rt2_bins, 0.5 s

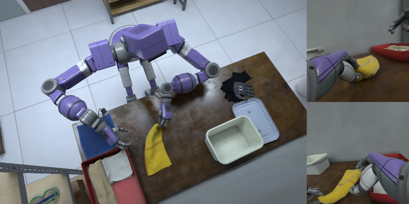R 540 -197 162, 14 71 -69, 99 -6 14, 60, tips 15 9 125, 24 84 125, 6 84 125, -10 40 66. L 502 1 34, 40 -47 -78, -90 -7 -42, 0, tips 15 -45 122, 24 -57 125, 6 -51 123, -10 -43 56. Base. Camera 768 -129 1200, -33 11 -94, 33 94 0

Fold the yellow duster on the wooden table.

0 128 128 128 128 128 128 96 128 128 128 128 128 128 128 128 128 128 128 128 128 157 127 128 128 116 255 128 128 128 128 128 128 128 128 128 128 128 128 128 128 128
